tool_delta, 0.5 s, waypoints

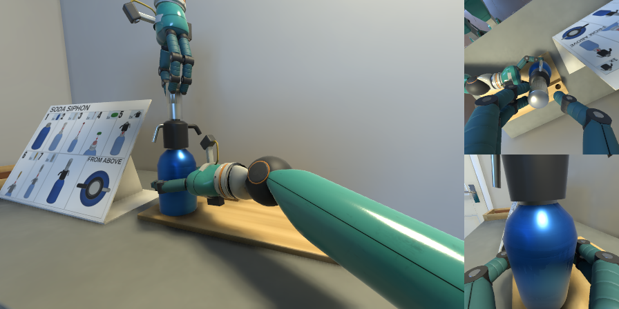R -126 117 407, -77 17 61, 62 -1 78, 69, tips 0 -44 145, 12 42 146, -12 43 146. L -123 -81 406, -1 100 0, -61 0 80, 37, tips 0 28 145, 12 -26 147, -12 -26 146. Base. Head 23 8. Camera 196, 0 15 99, 100 0 0

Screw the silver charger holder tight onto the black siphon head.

R500500500500500500485t500531494i500475496m500474495 L502498499500500378492t500497501i500504500m500504501 E499500
